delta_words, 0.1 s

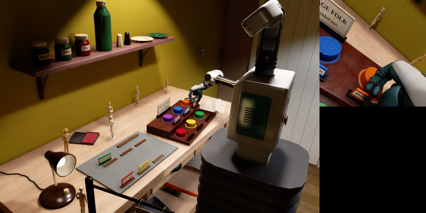R 243 712 1639, -6 100 3, -85 -7 51, 17, tips 14 31 124, 24 62 125, 6 62 125, -10 41 65, -22 39 59. Base. Camera 1684, 1 42 91, 100 -2 0

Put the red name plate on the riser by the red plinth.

R left 8 up 22 near 16 cw 4 open 1t500500500i500501500m500499500r500500501l500500500 B500500500
